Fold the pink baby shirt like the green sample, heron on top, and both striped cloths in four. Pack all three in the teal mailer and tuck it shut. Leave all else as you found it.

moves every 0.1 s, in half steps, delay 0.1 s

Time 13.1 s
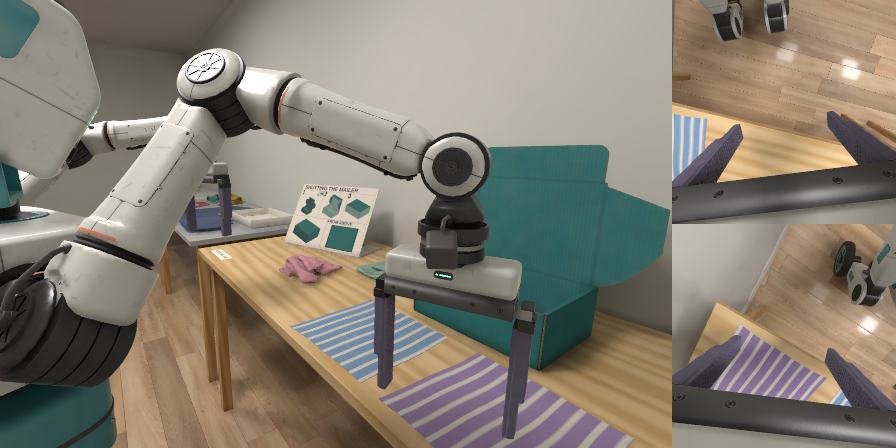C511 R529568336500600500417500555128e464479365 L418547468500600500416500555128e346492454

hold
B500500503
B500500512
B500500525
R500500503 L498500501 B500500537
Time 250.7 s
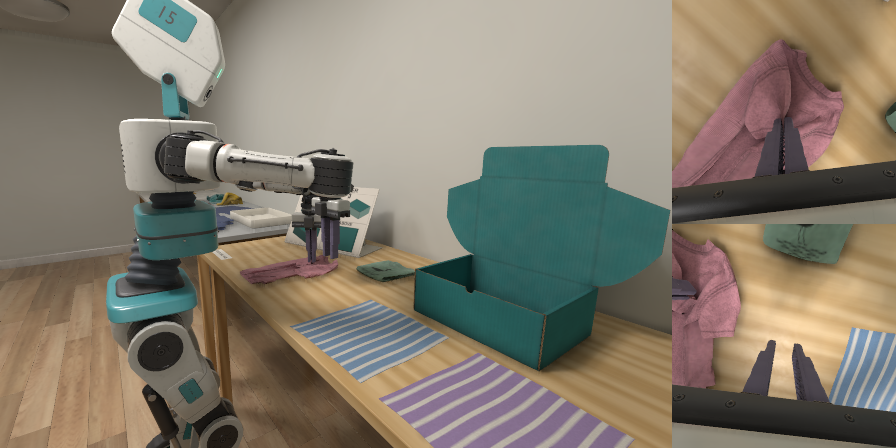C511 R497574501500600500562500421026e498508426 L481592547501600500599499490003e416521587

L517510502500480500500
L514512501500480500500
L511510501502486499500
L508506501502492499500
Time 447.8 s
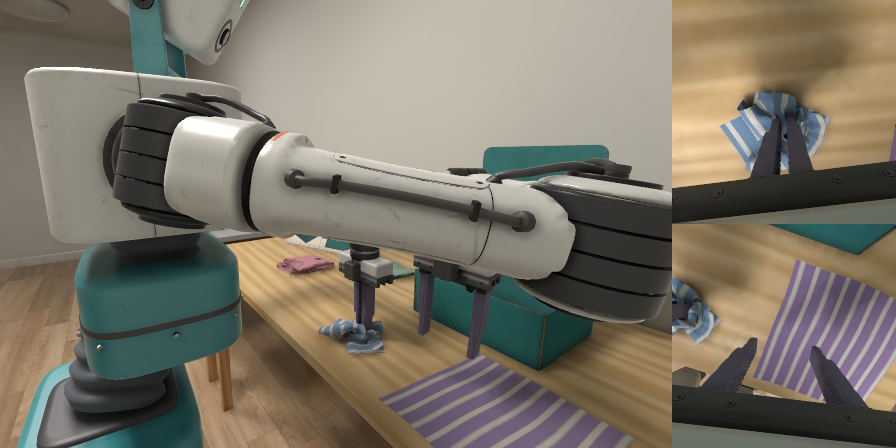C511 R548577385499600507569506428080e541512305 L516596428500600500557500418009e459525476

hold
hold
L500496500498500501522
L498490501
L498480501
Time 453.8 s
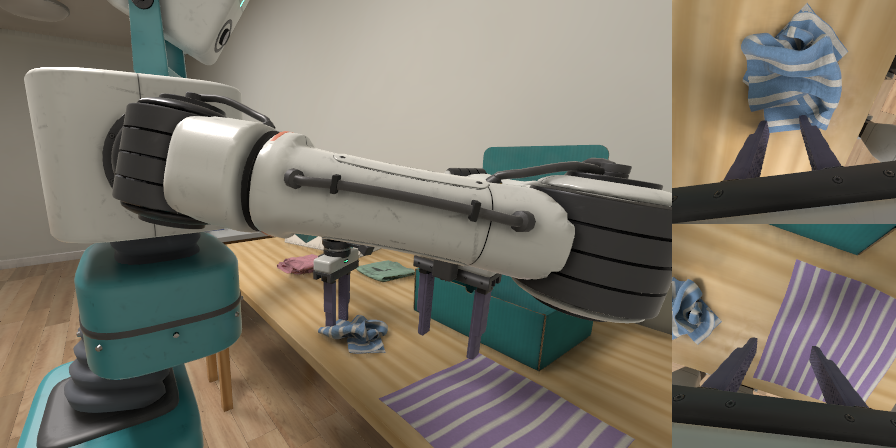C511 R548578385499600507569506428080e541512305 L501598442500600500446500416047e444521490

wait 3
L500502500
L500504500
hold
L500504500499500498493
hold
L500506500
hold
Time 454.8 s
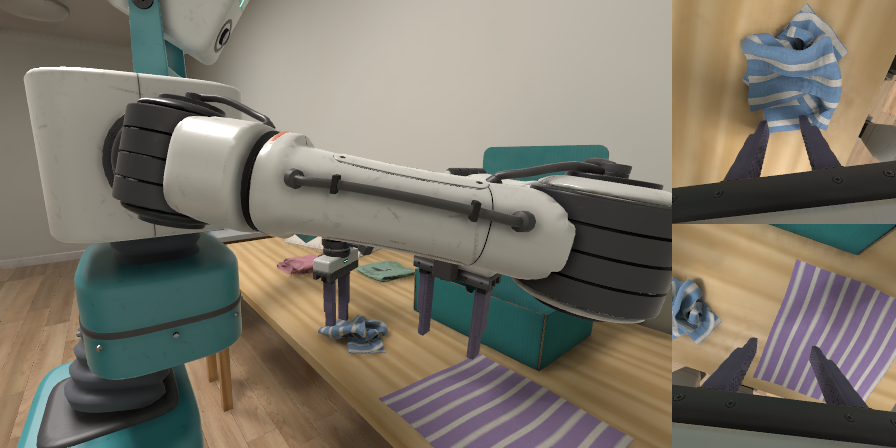C511 R548577385499600507569506428080e541512305 L501598442501600500446500416040e443522490

L500504500500500500496
hold
L500506500500500500495
hold
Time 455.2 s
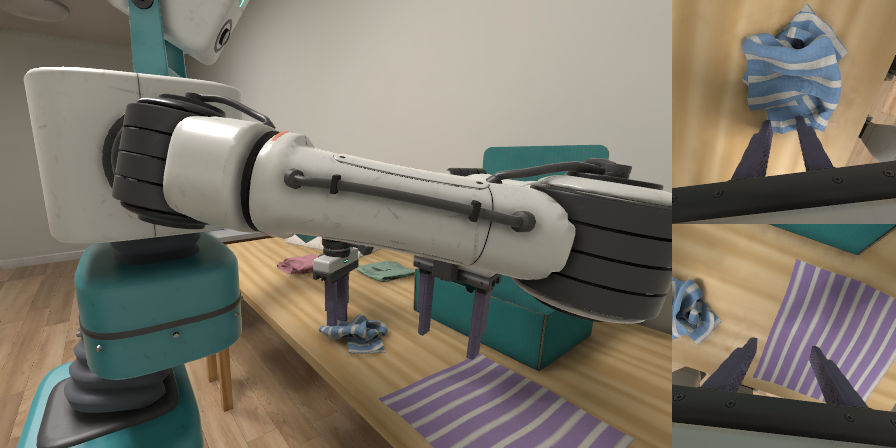C511 R548578385499600507569506428080e541512305 L501598442500600500446500416032e444522490

L500506500500500500495
hold
L500504500501500502495
hold
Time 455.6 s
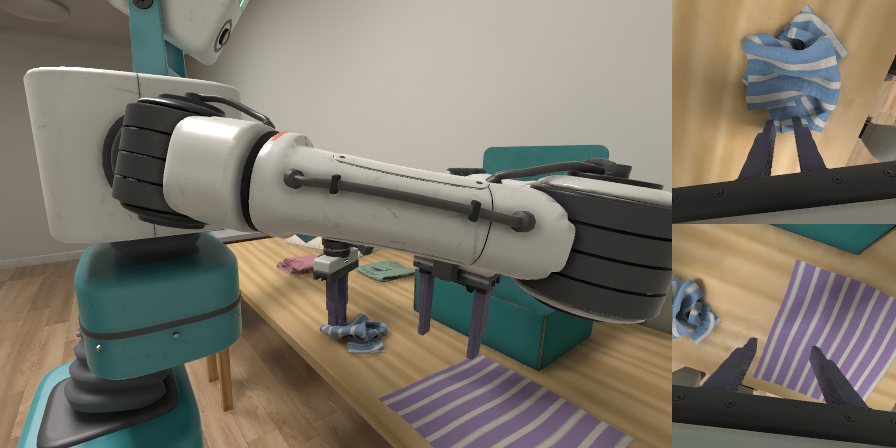C511 R548577385499600507569506428080e541512305 L501598442500600500446500416022e444522490

L500506500500500500495
hold
L498504501500500500495
hold
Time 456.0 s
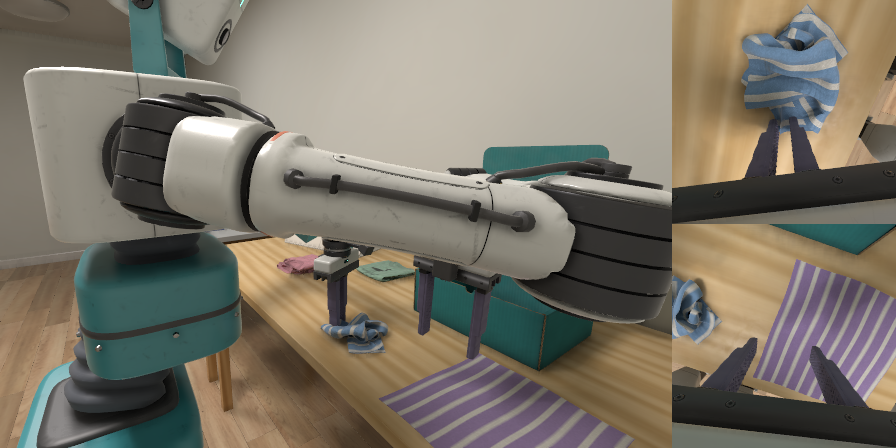C511 R548577385499600507569506428080e541512305 L501598442500600500446500416013e444522490

L498506501500500500496
hold
L500506500500500500497
hold
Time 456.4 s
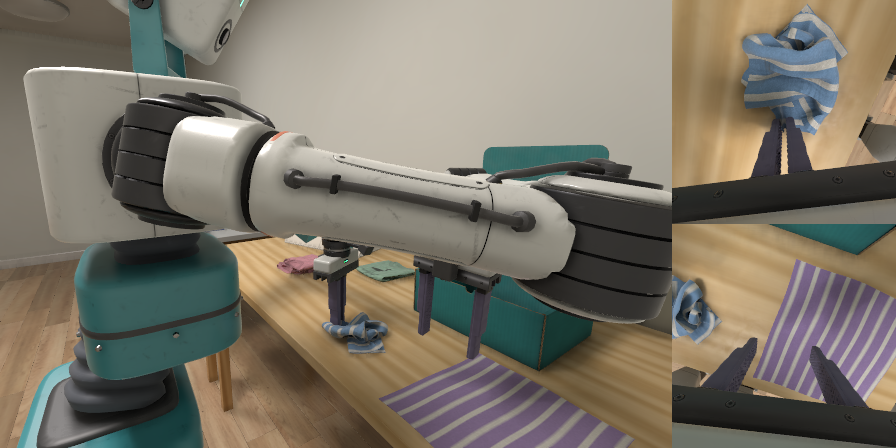C511 R548577385499600507569506428080e541512305 L501598442500600500446500416003e444522490

hold
L498504501
hold
hold
L500506500
hold
hold
hold
L498504501
hold
hold
hold
L500506500
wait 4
L500504500
hold
hold
hold
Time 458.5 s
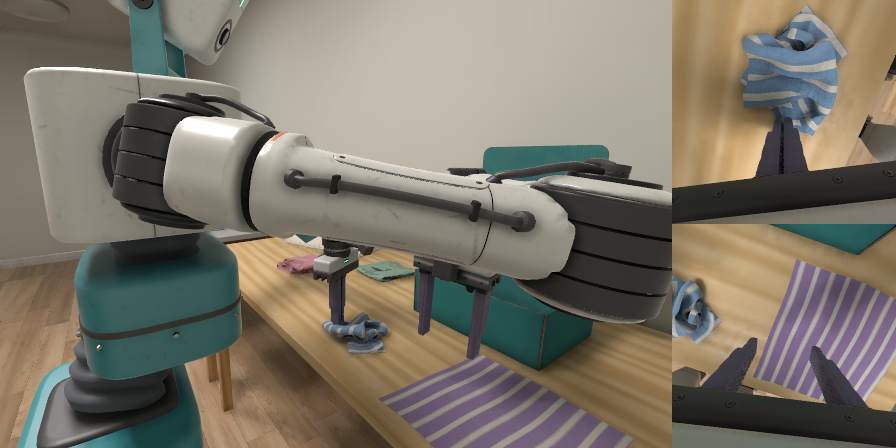C511 R548577385499600507569506428080e541512305 L501598442500600500446500416003e444522490

L500506500
hold
hold
hold
L500504500
hold
hold
L500506500
hold
hold
hold
L500504500
hold
hold
hold
L500506500
hold
hold
hold
hold
L500504500
hold
hold
hold
L500506500
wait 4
L500504500
hold
hold
hold
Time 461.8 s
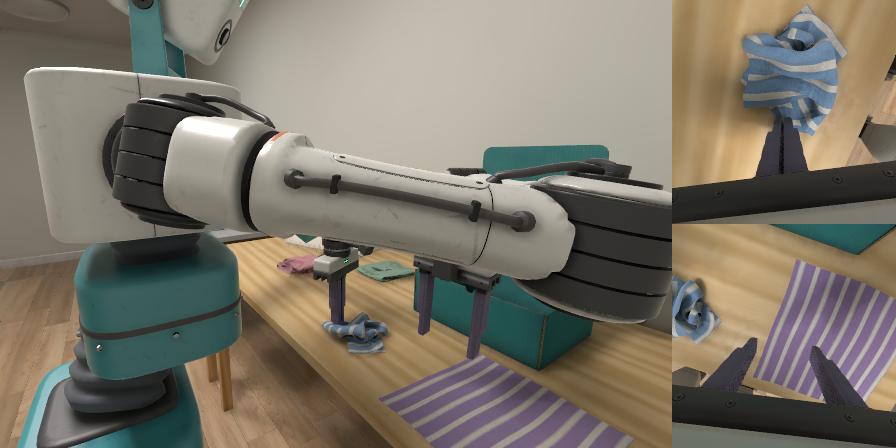C511 R548577385499600507569506428080e541512305 L501598442500600500446500416003e444522490

L500506500
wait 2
R497500503 L501500504500502500500
R494500505500502500491 L499492508500504500500
R486502511502504499500 L500478516500508500500
R480502516502506499483 L502468522500512500500
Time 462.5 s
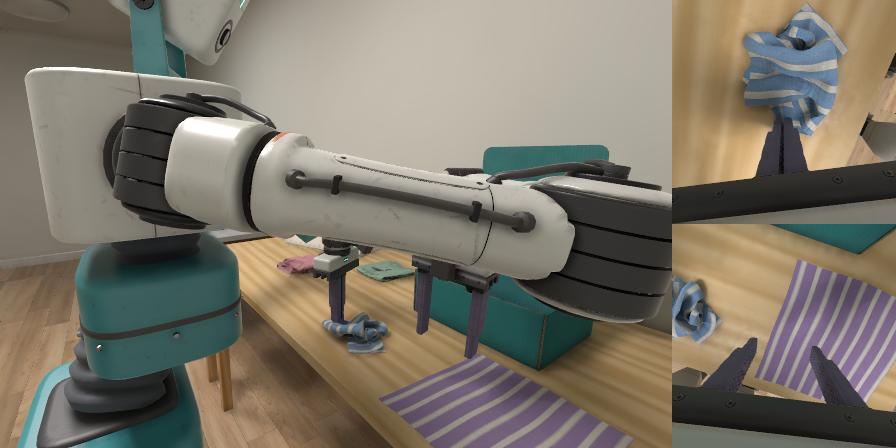C511 R546578386499600508567506426071e542512306 L501596444500600500443500418003e443520491

R478502521500508500500 L503472529501514502500
R481502524500510503491 L501480533501516502500
R477504526500510503500 L502484537500518500500
R476504527498510501500 L500486541500518500500
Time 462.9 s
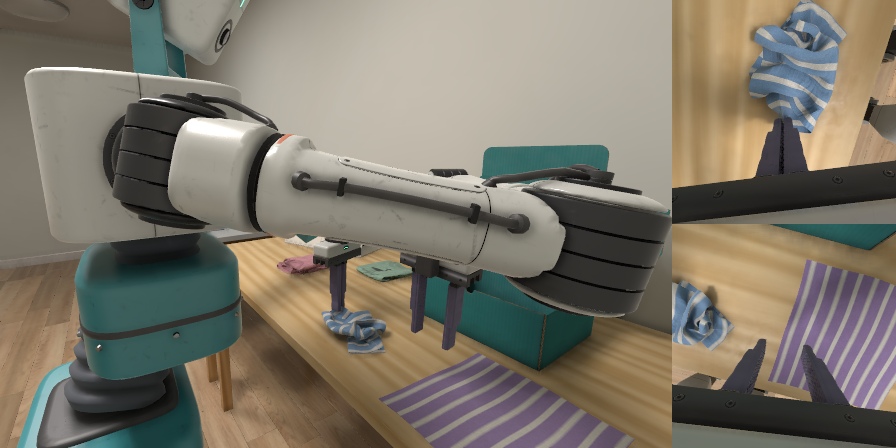C511 R542578391499600508562507422054e542514311 L502591451500600500433500426003e440516493

R474504532497512503500 L501490546500520500500
R477504532498512504486 L501494546500520500500
R482504525498508504500 L499498534500516500500
R489504514500506503500 L501498523500510500500
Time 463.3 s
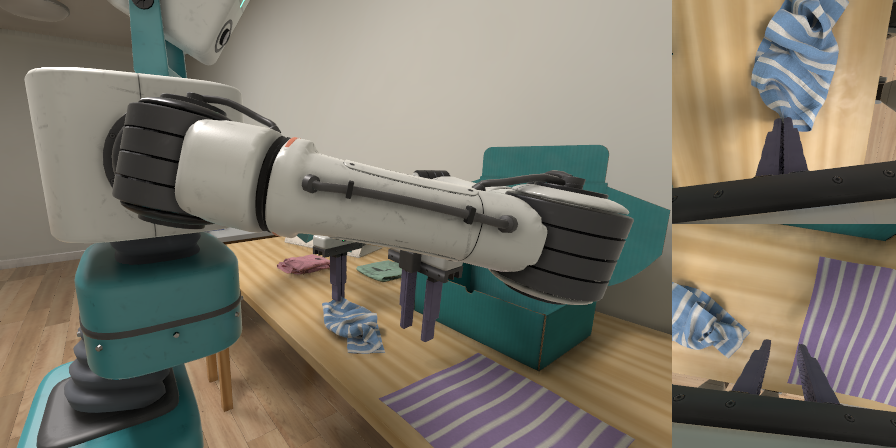C511 R537579398497600506556507417040e543515319 L502589460500600500423500436003e436514496

R495502507
R498500501500500500500 L500500503
hold
hold
hold
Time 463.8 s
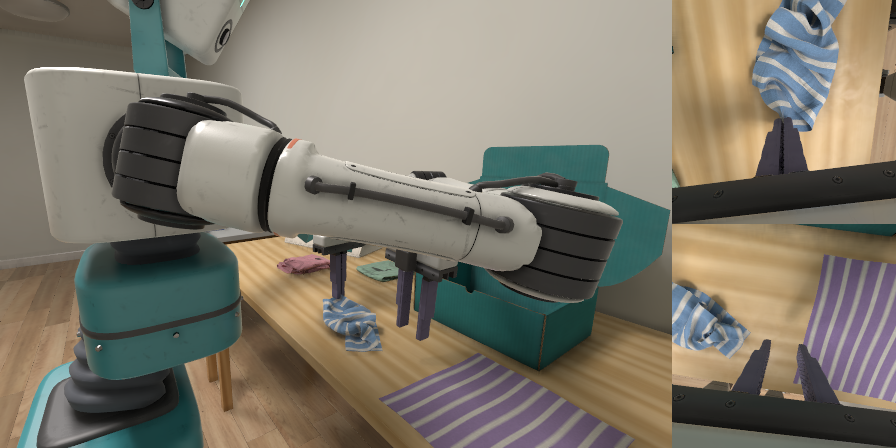C511 R536579398496600506554507416040e543515320 L502589462500600500422500437003e436514496

hold
hold
R495500507
R487500516500502500500
R476502527500504500500
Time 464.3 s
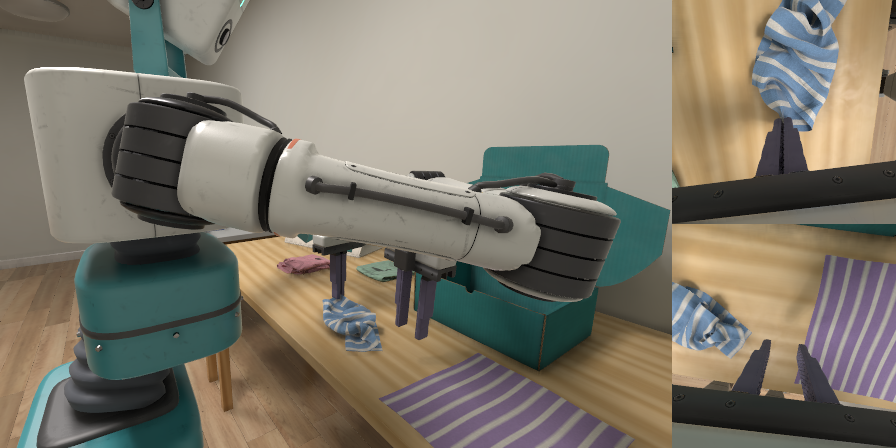C511 R535579400496600506554507416040e543516321 L502589462500600500422500437003e436514496

R468506537500506500500
R465508539500506500500
R466510538501506502494
R468514537501508502500
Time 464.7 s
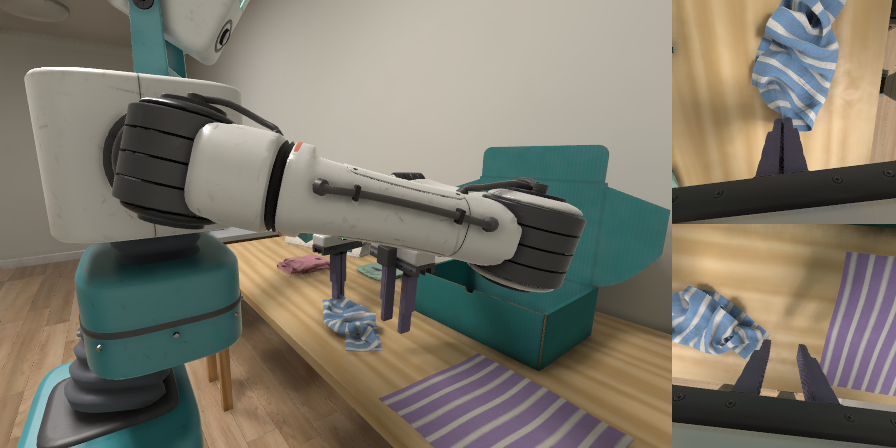C511 R528581408496600506550507414040e543517330 L502589462500600500422500437003e436514496

R469518535500508500500
R471526531500508500500
R476534527500510500500
R482530520500508500500
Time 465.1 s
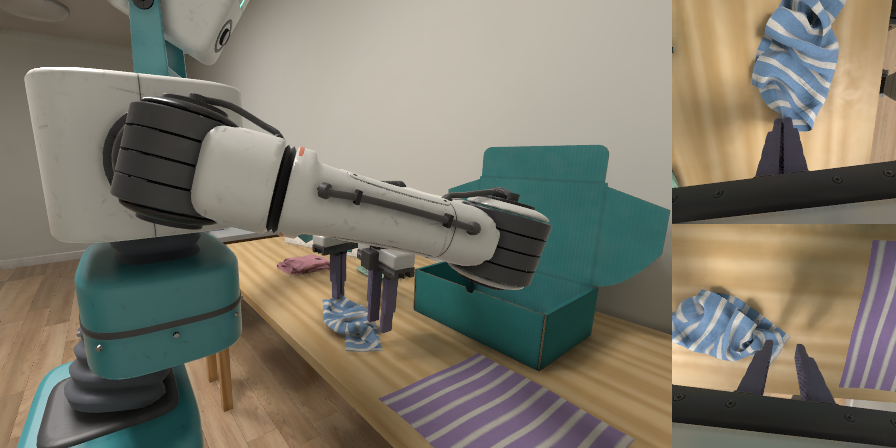C511 R521586416497600506544507410034e541521338 L502589462500600500422500437003e436514496

R489520512
R497508505
hold
hold
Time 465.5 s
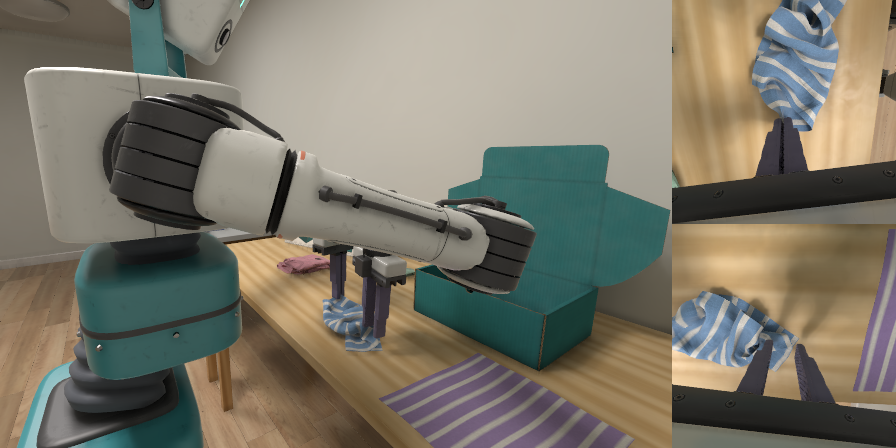C511 R520589417497600506543507410034e540522340 L502589462500600500422500437003e436514496

R500500500
hold
R500502500
R500508500
R500514500497502500500
R501520502
R501524502499500498500
